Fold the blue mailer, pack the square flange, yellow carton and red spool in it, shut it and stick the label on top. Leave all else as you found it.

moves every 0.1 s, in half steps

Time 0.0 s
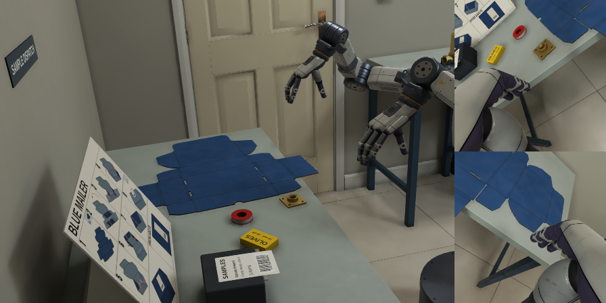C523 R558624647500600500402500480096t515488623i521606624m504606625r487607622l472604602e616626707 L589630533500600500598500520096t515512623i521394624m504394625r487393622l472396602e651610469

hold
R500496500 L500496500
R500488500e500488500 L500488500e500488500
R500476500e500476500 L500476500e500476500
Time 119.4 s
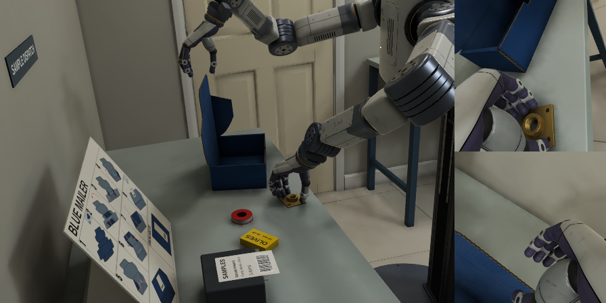C523 R475580592504600500400504494046t515516624i521577625m504578625r488578622l473581609e539573653 L531655536497600505566506425038t515483625i521430625m504429625r487429622l472428609e579564452

Lt500499500i500505500m500505500r500505500l500505500
Li500505500m500505500r500505500l500505500
Li500505500m500501500r500505500l500505500
Li500505500r500505500l500505500
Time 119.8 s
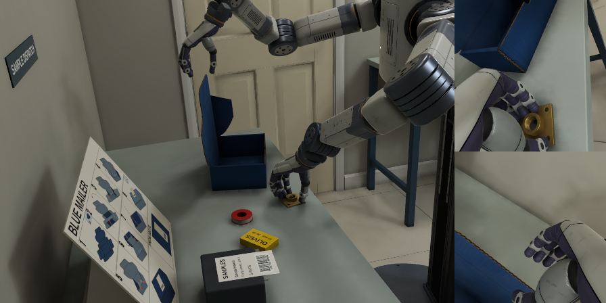C523 R475580593504600500400504494046t515516624i521577625m504578625r488578622l473581609e539573653 L531655536497600505566506425033t515482625i521436626m504433626r488435622l472434609e579564452

Li500505500r500505500l500505500
Lt500490499i500503499m500503499r500504500
Lt501483497i499506498m500505499
L500500500t501486498i499504498
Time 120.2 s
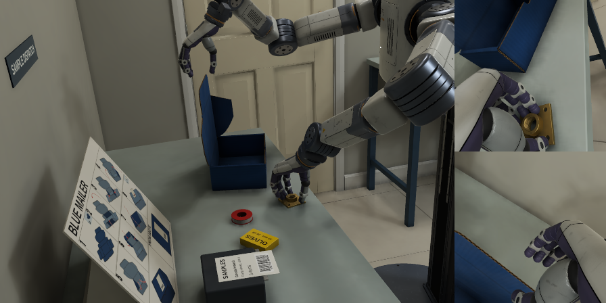C523 R475580592504600500400504494046t515516624i521577625m504578625r488578622l473581609e539573653 L531655536497600505566506425031t515481625i521438626m504433626r488440622l472439609e579564452

L500492500t501486497i499506498m501505498
L500484500t501485497m501506498
L500472500t501487497i500507498m500506498r500503500l500502500
L500460500t500496499i500502500m500503500l500503500
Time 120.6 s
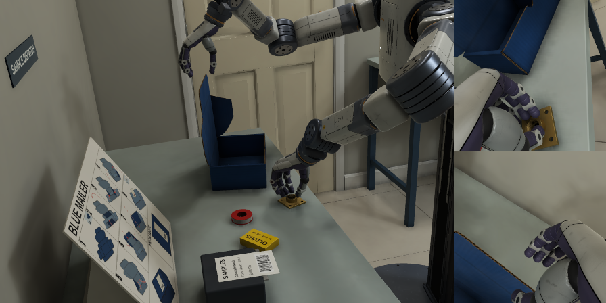C523 R475580592504600500400504494046t515516624i521577625m504578625r488578622l473581609e539573653 L531652536497600505566506425010t516466622i520444624m504439624r488441622l472439609e580562451

L498452501t500498500i500502500m500503500r500503500l500503500
L500452500t499507503i500495502m500498502
L500472500t499502502i501500501m500503501r500505500l500505500
Lt499499502m500503501r500505500
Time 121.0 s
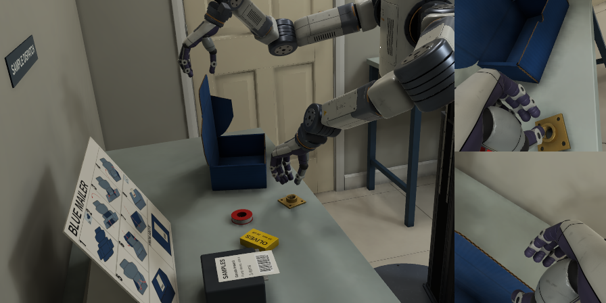C523 R475580592504600499400504494046t515516624i521577625m504578625r488578622l473581609e539573653 L531643536496600505566506425013t515469624i521442625m504440625r487445622l472443609e583558450

L500500500t500495501i500503501m500505500l501504500
Lt500495500i500503501m500505500
Lt500494500i500504500m500505500
Lt500494500i500505500m500505500
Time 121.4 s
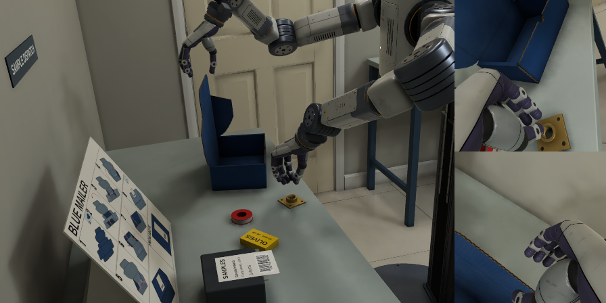C523 R475580592504600500400504494046t515516624i521577625m504578625r488578622l473581609e539573653 L531643536497600505566506425002t515463625i521446626m504446626r488449622l473447609e583558450

R502498499 Lt500494500
R503498498e500492507 L499498498t500496499i500503499m500502499
Re500492507 L499498498498500501500t501490497i499506498m500503499
Lt501488496i499506498m500503499
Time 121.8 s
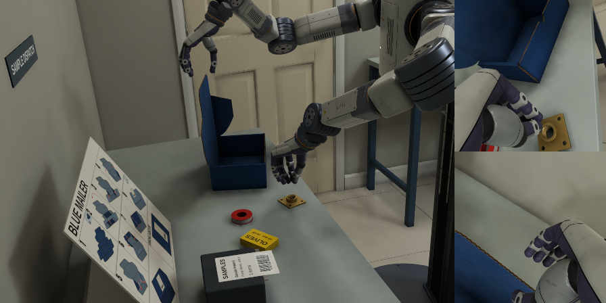C523 R475580592504600500400504495046t515516624i521577625m504578625r488578622l473581609e539572654 L531642535496600505566506425000t515459625i521450625m504450625r488449622l473447609e583557450

Lt501494498i500502499m500501500
Lt501497499i500501499
Lt501498499
hold
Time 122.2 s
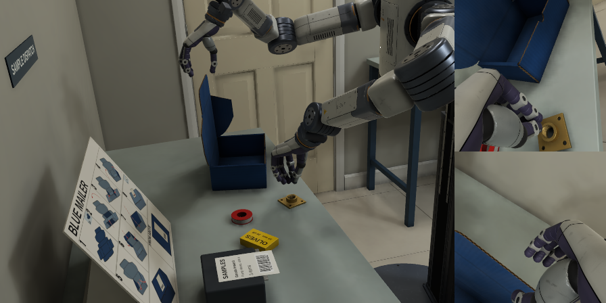C523 R476580592504600499400504494046t515516624i521577625m504578625r488578622l473581609e539572654 L531642535496600504566506425000t514460625i521451625m504451625r488449622l473447609e583558450

Li500499500
Li500499500
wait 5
Lt500496499i501499500
Lt500496498
hold
hold
Lt501495499i500499500
hold
L500506500t500501500i501494501m500495501r500495501l499495501
L500512500t500513500i502483502m500487501r500486501l499487501
